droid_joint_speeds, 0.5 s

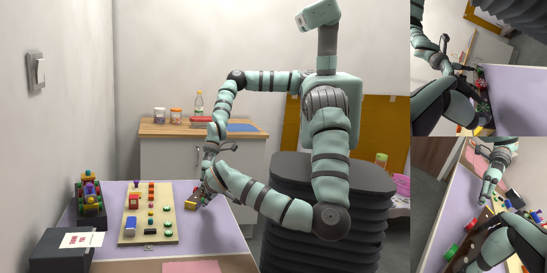R joints 98 20 -111 92 78 -18 28, 391 112 38, 0 0 -100, 12 99 0, 58, tips 13 -11 103, 13 82 105, 6 36 62. L joints -6 40 -1 121 99 -74 -55, 363 242 38, 40 -15 -90, -11 97 -21, 9, tips 13 -24 104, 13 -55 105, 5 -37 56. Torso joints 261. Base. Camera 145 1145 517, 24 -93 -27, -96 -26 5

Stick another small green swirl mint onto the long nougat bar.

[0.00, 0.00, 0.00, 0.00, 0.01, 0.00, -0.01, 0.47, 0.000, 0.000, 0.000, 0.000, 0.000, 0.000, 0.000, 0.000, 0.000, -0.16, -0.27, -0.12, 0.13, -0.37, 0.16, -0.76, 1.00, 0.000, 0.000, 0.000, 0.000, 0.000, 0.000, 0.000, 0.000, 0.000, 0.000, 0.000, 0.000, 0.000]
